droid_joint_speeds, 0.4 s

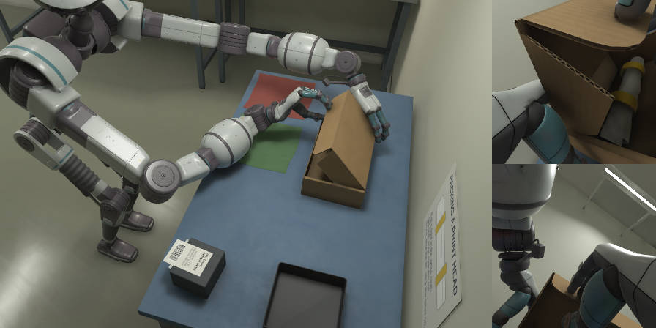R joints 91 13 -79 83 -62 -71 102, 932 123 1026, 99 -2 -11, 11 0 99, 35, tips 18 19 153, 29 73 154, 6 76 153. L joints 106 21 -58 35 96 -49 -49, 1089 173 918, 26 -17 -95, -67 68 -30, 105, tips 21 5 154, 30 -121 155, 6 -121 154. Torso joints 384. Base. Camera 997 -1006 1939, -20 65 -74, 96 29 0

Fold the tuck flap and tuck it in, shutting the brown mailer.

[-0.01, 0.01, 0.10, 0.11, 0.35, 0.07, -0.26, 0.71, 0.000, 0.000, 0.000, 0.000, 0.000, 0.000, 0.000, 0.000, 0.000, 0.00, 0.00, 0.00, 0.00, 0.00, 0.00, 0.00, 0.13, 0.000, 0.000, 0.000, -0.001, -0.001, -0.002, 0.000, 0.000, 0.000, 0.000, 0.000, 0.000, 0.000]
